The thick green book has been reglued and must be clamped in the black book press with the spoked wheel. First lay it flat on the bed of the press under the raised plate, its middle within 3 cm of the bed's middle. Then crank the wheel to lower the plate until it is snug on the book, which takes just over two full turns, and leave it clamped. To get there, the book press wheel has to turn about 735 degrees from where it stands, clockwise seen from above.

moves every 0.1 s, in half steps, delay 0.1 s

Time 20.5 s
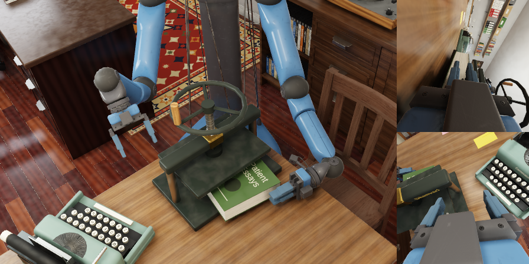C546 R426751481533576444410507457094e418764567 L524796458411505455496400498016e556770558

hold
L500500500
L491500494
L481500486501498497500
L476502482
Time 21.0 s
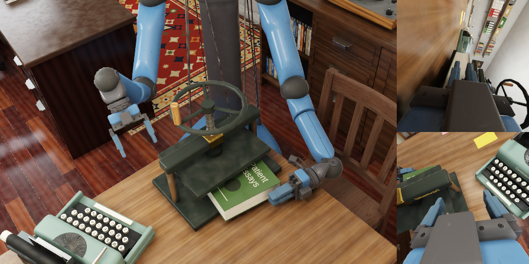C546 R426751481533576444410507457094e418764567 L522796456411505455495400497016e555769557

L477502487502498496500
L479500502
L485500517499500498500
L483500525493506497500
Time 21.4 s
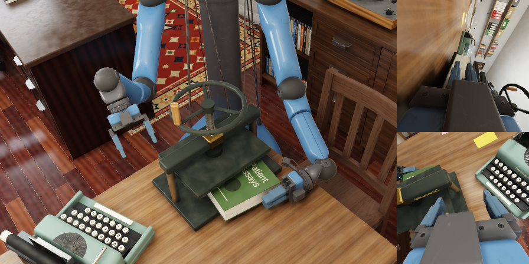C546 R426751481533576444410507457094e418764567 L517796456411508454493400497016e553771559

L480498528487514494500
L472498530483522492500
L464500536481526489500
L459500539478528488500
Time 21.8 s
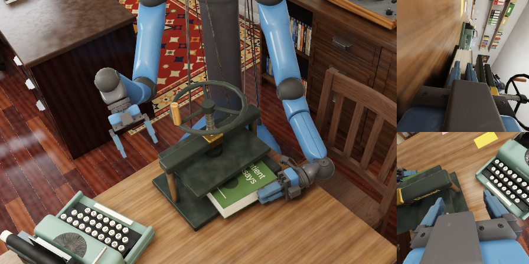C546 R426751480533577444410507457094e418764567 L513796462407508465488401510016e552771558

R499498503 L458500542478530488500
L460498541478530488500
L459498539478530488500
R498500501 L461500538476528489500
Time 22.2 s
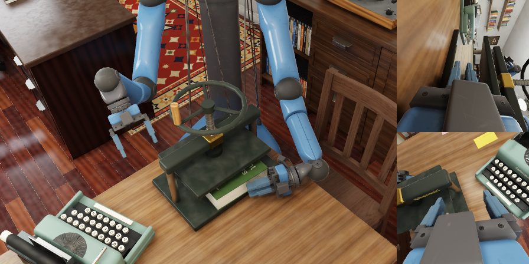C546 R426751481533576444410507457094e418764568 L504796470402513485483406530016e550769556

L462500537479526490500
L464502536481524489500
L466502532482522491500
L473504525488516493500
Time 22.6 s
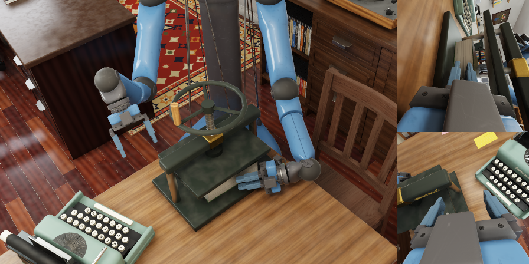C546 R426751481533576444410507457094e418764568 L497796477402519500484413547016e546769555

L485504517492510496500
L503504508
L520502501
L546500493
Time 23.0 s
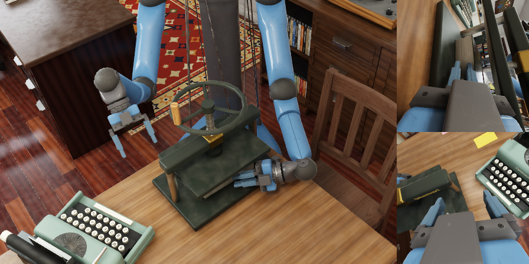C546 R425751481533576444410507457094e418764568 L497796479402521504484415550016e546769555

L567498489
L575498486
R500498500 L572500489
L552500492
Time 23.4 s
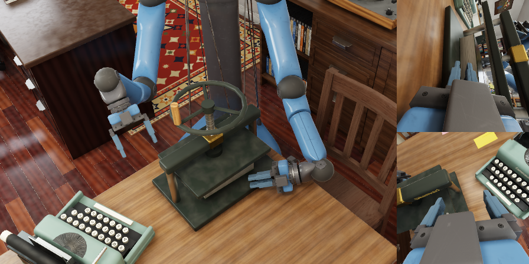C546 R426751481533576444410507457094e418764567 L512796477402520504484415550016e554761549

L530498495
L513498498
hold
R501500502
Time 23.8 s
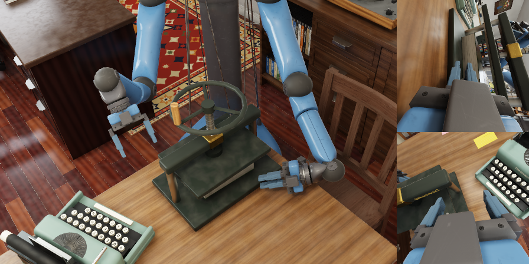C546 R425751481533576444410507457094e418764567 L516796476402521504484415550016e557757547

hold
hold
R500492500e500492500 L500492500e501490497
R500478500e500480500 L500478500e501476497
